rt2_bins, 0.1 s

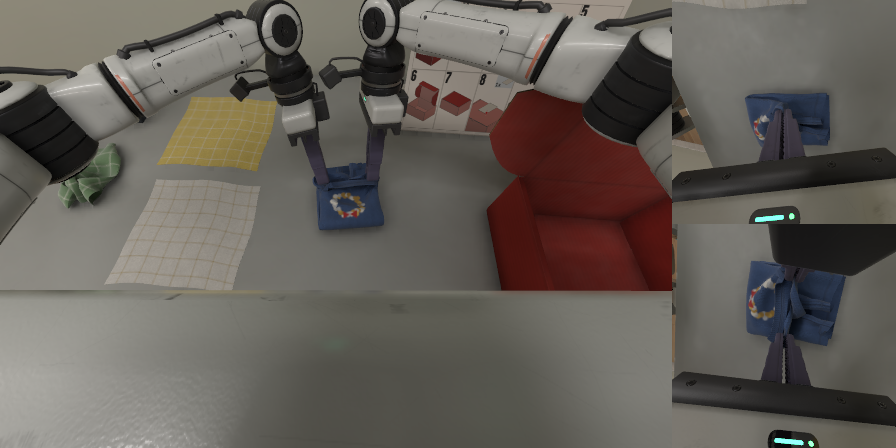R 493 -75 70, -25 -2 -97, 96 10 -25, 5. L 482 29 71, -21 -21 -95, 97 9 -24, 3. Base. Head 0 62. Camera 134 0 515, 47 0 -88, 0 -100 0

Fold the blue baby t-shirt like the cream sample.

0 132 128 124 128 128 128 241 132 128 124 128 128 128 255 128 128 128 128 128
